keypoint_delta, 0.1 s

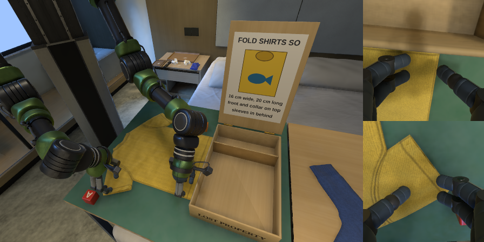R -289 566 339, 0 100 0, -37 0 -93, 32, tips 0 -25 146, 12 24 147, -12 24 147. L -28 566 311, 0 100 0, -37 0 -93, 32, tips 0 25 145, 12 -24 147, -12 -24 147. Base. Camera 607, -5 66 75, 100 7 0

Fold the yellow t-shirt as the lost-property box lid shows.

R500505500502499504499499496t500500500i500500500m500500500 L501505501497500495501500503t500500500i500500499m500500499 B500500500
